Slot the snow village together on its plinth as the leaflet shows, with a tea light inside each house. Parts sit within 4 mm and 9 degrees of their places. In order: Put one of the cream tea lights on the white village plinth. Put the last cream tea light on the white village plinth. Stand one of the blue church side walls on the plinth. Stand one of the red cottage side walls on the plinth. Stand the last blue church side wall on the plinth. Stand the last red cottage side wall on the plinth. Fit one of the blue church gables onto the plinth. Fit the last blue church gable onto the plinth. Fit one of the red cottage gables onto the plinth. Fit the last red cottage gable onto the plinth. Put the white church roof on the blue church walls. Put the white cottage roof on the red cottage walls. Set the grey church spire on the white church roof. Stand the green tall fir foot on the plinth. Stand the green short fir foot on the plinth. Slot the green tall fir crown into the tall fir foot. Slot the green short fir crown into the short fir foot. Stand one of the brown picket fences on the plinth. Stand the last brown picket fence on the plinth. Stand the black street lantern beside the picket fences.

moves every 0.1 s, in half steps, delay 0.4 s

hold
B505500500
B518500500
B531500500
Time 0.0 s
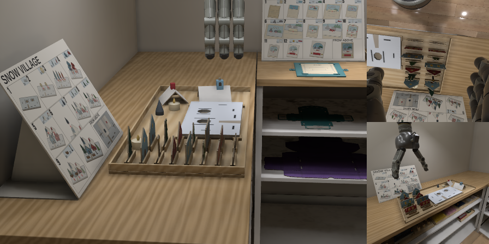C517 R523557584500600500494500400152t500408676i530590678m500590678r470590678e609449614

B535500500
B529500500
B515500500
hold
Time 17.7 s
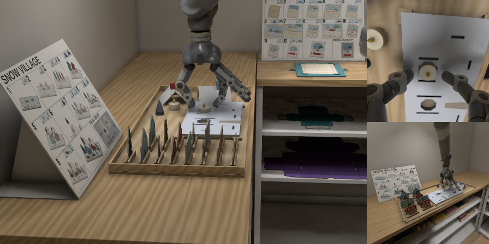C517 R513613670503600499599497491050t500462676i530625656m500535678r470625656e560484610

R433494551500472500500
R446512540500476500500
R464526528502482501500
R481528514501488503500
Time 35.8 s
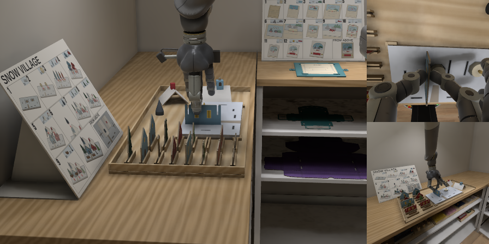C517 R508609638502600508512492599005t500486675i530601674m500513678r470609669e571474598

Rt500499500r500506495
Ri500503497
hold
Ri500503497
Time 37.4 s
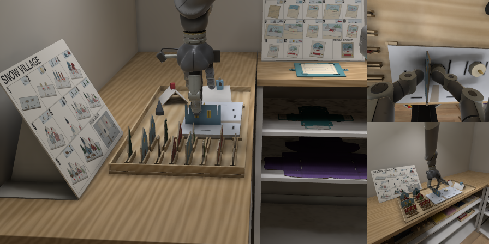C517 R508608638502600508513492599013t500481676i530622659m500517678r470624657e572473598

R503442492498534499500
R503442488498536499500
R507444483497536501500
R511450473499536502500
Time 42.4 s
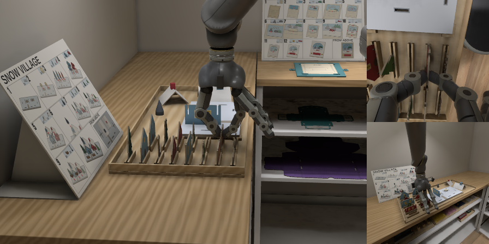C517 R522612597500600500599500488000t500489674i530612666m500508677r470613666e589474572

R496446541499462497500i500491504r500500499e507468532
R496454553499462497500
R493466560501462498500
R494478566501462498500
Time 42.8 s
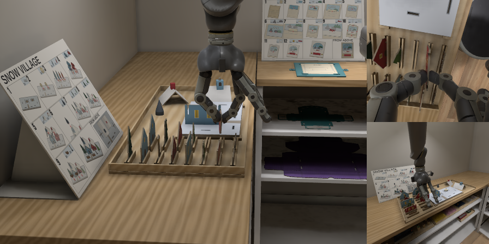C517 R522600599500600500600500505000t500489674i530603672m500508677r470606672e594468575

R493488568502462497500
R493494570502462497500
R493500570501464498500
R493504570501464498500
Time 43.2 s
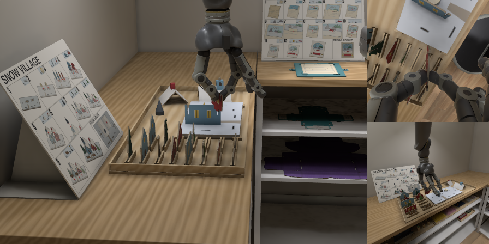C517 R521591611502600501594498535000t500489674i530595676m500508677r470601674e593463583

R493508570501462498500
R493510570501462498500
R494512569503462499500
R494514569503464499500
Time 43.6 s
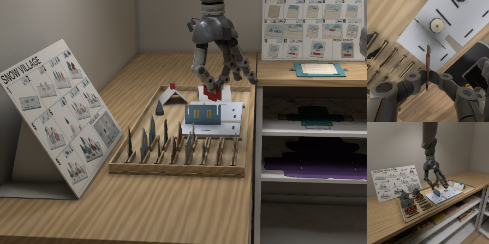C517 R519591627503600502580496560000t500489674i530595676m500508677r470601674e587462591

R494518566503464499500
R494524566502462501500
R493530563502462501500
R495536557503462499500
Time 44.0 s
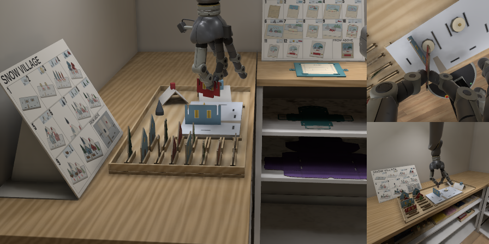C517 R518593642504600504559494581000t500489674i530595676m500508677r470601674e581464599

R497544544503464499500
R499548530502470501500
R500540517502480501500
R501528506502488501500
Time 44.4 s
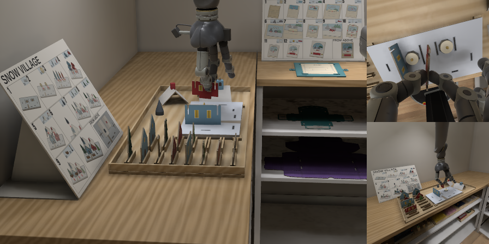C517 R516599656502600506533493594000t500489674i530595676m500508677r470601674e574467607

R500514500
hold
R500500500500500500500
hold
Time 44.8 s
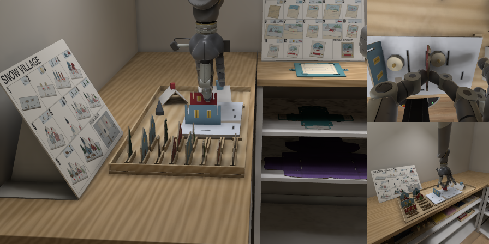C517 R516608662501600508513492599000t500489674i530595676m500508677r470601674e569471611

hold
R502502501
R502504501499500502500
R502506501
R500506500
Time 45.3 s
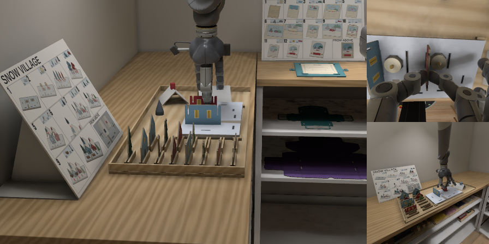C517 R516610662501600508512492599000t500489674i530595676m500508677r470601674e569471611

R500508500
R500508500
R500510500
R500510500
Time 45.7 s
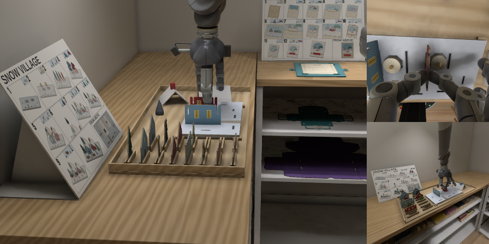C517 R516611662500600507512493599000t500489674i530595676m500508677r470601674e568472612

hold
R500502500
hold
hold
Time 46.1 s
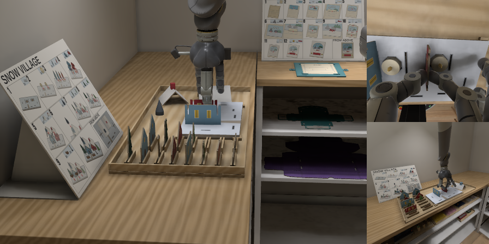C517 R516613662500600508512492599000t500489674i530595676m500508677r470601674e567473612

Rt500514494m500478489r500503498
R500500500t500499500m500499500r500501500
Rt500498500m500501500
Rt500497500m500502500
Rt500497499m500503499
Rt500495500i500508496m500506500r500507496
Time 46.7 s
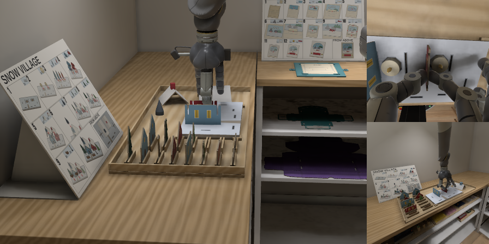C517 R516613662500600508512492599000t500488675i530595676m500509678r470600675e567473612

Rt500495501i500516492m500506500r500513492
Rt500497501i500522487
Ri500519488r500514489
Ri500514490
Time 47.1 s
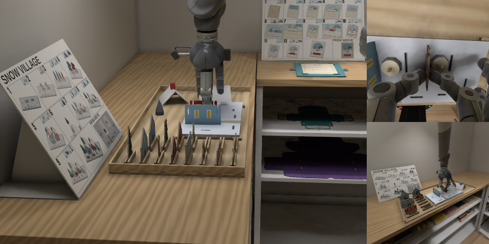C517 R516613662500600508512492599005t500484674i530596675m500512677r470603673e567473612

Ri500508494r500509493
R500498500r500509492
Ri500502498r500509492
Rr500505496
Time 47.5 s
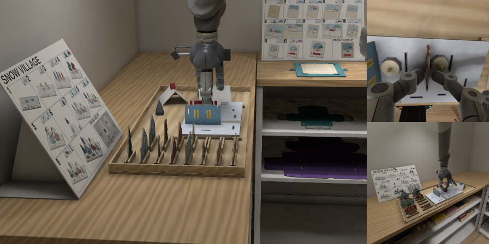C517 R516613662500600508512492599012t500482675i530621661m500517678r470616665e567473612

Rr500505496
hold
Rr500501499
R500494500r500501499
